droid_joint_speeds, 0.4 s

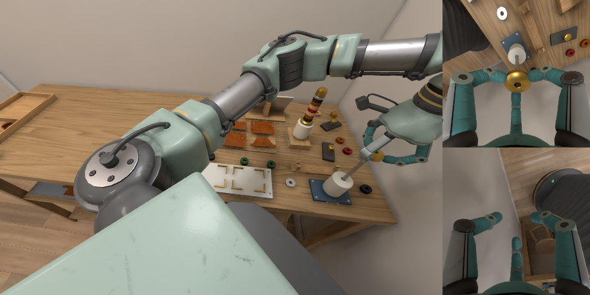R joints 107 127 -93 141 -137 132 56, 124 -491 114, 0 0 -100, 0 100 0, 56, tips 0 -36 147, 31 18 147, -31 18 147. L joints 95 13 -76 85 -137 134 68, 511 23 216, 0 1 -100, 71 71 1, 37, tips 0 29 132, 22 -13 132, -22 -13 132. Torso joints 366. Base. Head 52 51. Camera 71 58 545, 39 50 -77, 79 -61 0

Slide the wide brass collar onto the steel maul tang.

[0.00, 0.00, 0.00, 0.00, 0.00, 0.00, 0.00, 0.61, 0.000, 0.000, 0.000, 0.000, 0.000, 0.000, 0.000, 0.000, 0.000, -0.16, 0.02, -0.02, 0.06, -0.06, -0.11, 0.08, 0.84, 0.000, 0.000, 0.000, 0.000, 0.000, 0.000, 0.000, 0.000, 0.000, 0.000, 0.000, 0.000, 0.000, 0.00, 0.00]
